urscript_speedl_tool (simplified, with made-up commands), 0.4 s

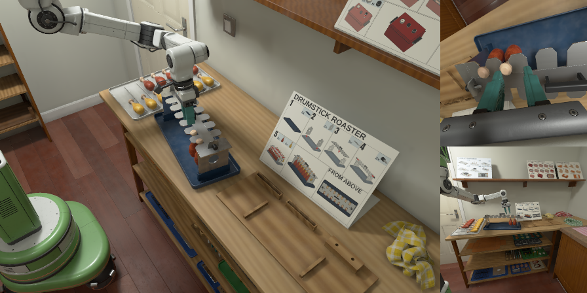R -111 800 999, 9 98 -17, -37 19 91, 33. Base. Camera 1905, 0 68 73, 100 0 0

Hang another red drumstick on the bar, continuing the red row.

speedl(in_tool([0.022, 0.221, -0.046, 0.00, 0.03, 0.49]), a=5)
rq_move(165)
set_base([0.000, 0.000, 0.000])
